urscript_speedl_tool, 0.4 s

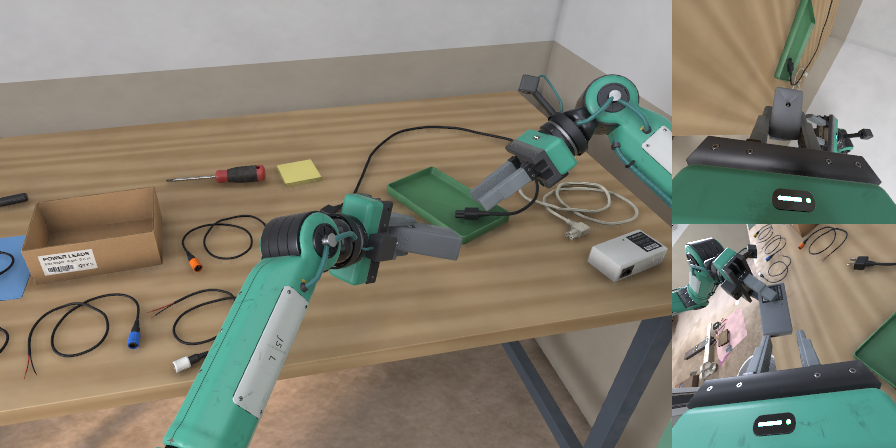R 213 455 674, -79 57 -25, -4 35 93, 37. L 92 493 633, 65 43 63, 20 -89 40, 35. Camera 1417, 0 60 80, 100 1 0

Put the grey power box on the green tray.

speedl(in_tool([0.005, -0.019, 0.049, 0.05, 0.00, 0.01]), a=5) # right
rq_move(170) # right
speedl(in_tool([-0.001, 0.000, -0.001, 0.00, 0.00, 0.00]), a=5) # left
rq_move(255) # left
